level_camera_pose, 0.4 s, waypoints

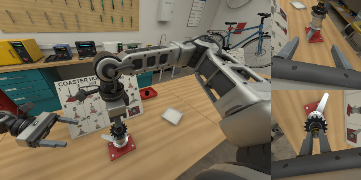R -67 283 211, 0 100 0, -38 0 92, 16. L -258 334 200, 93 37 5, 6 0 -100, 79. Base. Camera 475, 0 56 83, 100 0 0
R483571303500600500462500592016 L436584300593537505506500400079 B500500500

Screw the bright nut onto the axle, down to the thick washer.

R483571303500600500554500584009 L436584300593537506506500400079
